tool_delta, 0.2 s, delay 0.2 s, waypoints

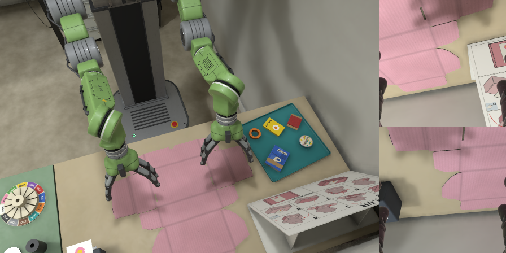R -167 864 270, 15 93 -34, 96 -5 27, 126, tips 18 -74 147, 18 74 147, -18 74 147, -18 -74 147. L 122 857 365, 8 93 -36, 100 -7 4, 126, tips 18 74 147, 18 -74 147, -18 -74 147, -18 74 147. Base. Camera 1826, 1 88 48, 100 -1 0

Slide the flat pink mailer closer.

R466514513498493501500r500500500 L470517519499493460500 B500501500
